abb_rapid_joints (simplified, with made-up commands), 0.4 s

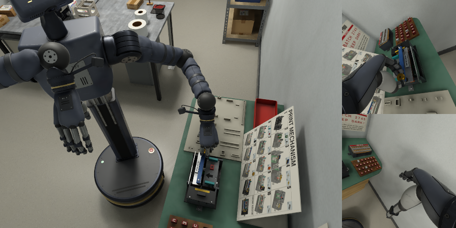R joints 121 8 -85 103 85 -96 95, 434 74 476, 0 0 -100, 100 0 0, 96, tips 15 -12 123, 21 106 124, 4 106 125, -13 107 122, -28 104 102. L joints -31 47 29 115 62 -58 -14, 389 450 118, 4 -1 -100, -98 21 -4, 17, tips 16 -32 124, 24 -62 125, 6 -64 125, -10 -43 56, -22 -42 51. Torso joints 832. Base. Camera 861 269 1020, -61 7 -79, 22 97 -8
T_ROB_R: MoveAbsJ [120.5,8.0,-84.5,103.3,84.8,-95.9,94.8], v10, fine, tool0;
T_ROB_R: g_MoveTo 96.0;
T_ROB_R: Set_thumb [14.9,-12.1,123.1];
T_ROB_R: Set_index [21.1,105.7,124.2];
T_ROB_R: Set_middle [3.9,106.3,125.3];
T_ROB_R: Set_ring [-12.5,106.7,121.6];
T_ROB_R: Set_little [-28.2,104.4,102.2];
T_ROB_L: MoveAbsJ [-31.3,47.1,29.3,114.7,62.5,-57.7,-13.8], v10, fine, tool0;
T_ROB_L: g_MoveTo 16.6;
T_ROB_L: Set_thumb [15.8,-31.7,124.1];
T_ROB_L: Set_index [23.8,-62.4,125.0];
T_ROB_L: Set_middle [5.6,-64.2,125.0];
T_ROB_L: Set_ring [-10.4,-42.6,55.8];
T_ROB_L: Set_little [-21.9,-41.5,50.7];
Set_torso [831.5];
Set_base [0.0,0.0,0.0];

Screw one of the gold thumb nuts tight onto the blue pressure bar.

T_ROB_R: Set_thumb [14.9,-12.0,123.1];
T_ROB_L: MoveAbsJ [-31.2,47.1,29.4,114.6,62.4,-57.6,-13.8], v10, fine, tool0;
T_ROB_L: g_MoveTo 21.3;
T_ROB_L: Set_thumb [16.0,-28.7,124.4];
T_ROB_L: Set_index [24.2,-65.3,125.2];
T_ROB_L: Set_middle [5.4,-67.6,125.4];
T_ROB_L: Set_ring [-10.6,-42.3,55.9];
T_ROB_L: Set_little [-21.1,-40.7,51.2];
